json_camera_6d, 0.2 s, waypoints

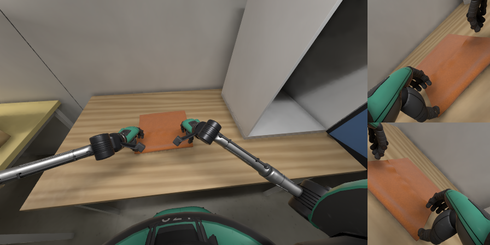R 15 64 598, -7 57 82, -38 -77 50, 50, tips 15 14 125, 21 79 125, 4 79 125, -12 79 121, -27 82 109. L -212 95 578, 1 56 83, -10 82 -56, 50, tips 15 -14 125, 21 -79 126, 4 -79 125, -13 -79 122, -27 -82 109. Base. Head -6 46. Camera 1374, 1 -66 -75
{"right": {"position": [0.015, 0.064, 0.598], "rotation": [-0.921, 0.283, -0.268, -0.384, -0.774, 0.504], "gripper": 0.050, "thumb": [0.015, 0.014, 0.125], "index": [0.021, 0.079, 0.125], "middle": [0.004, 0.079, 0.125], "ring": [-0.012, 0.079, 0.121], "little": [-0.027, 0.082, 0.109]}, "left": {"position": [-0.212, 0.095, 0.578], "rotation": [0.995, 0.078, -0.061, -0.099, 0.822, -0.560], "gripper": 0.050, "thumb": [0.015, -0.014, 0.125], "index": [0.021, -0.079, 0.126], "middle": [0.004, -0.079, 0.125], "ring": [-0.013, -0.079, 0.122], "little": [-0.027, -0.082, 0.109]}, "base": [0.000, 0.000, 0.000], "head": [-0.100, 0.798]}

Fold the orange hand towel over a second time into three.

{"right": {"position": [0.015, 0.068, 0.595], "rotation": [-0.921, 0.282, -0.269, -0.384, -0.774, 0.504], "gripper": 0.050, "thumb": [0.015, 0.014, 0.124], "index": [0.021, 0.079, 0.125], "middle": [0.004, 0.079, 0.125], "ring": [-0.013, 0.079, 0.121], "little": [-0.027, 0.082, 0.109]}, "left": {"position": [-0.211, 0.098, 0.576], "rotation": [0.995, 0.079, -0.065, -0.102, 0.822, -0.560], "gripper": 0.050, "thumb": [0.015, -0.014, 0.125], "index": [0.021, -0.079, 0.125], "middle": [0.004, -0.079, 0.125], "ring": [-0.013, -0.080, 0.122], "little": [-0.028, -0.081, 0.109]}, "base": [0.000, 0.000, 0.000], "head": [-0.100, 0.798]}
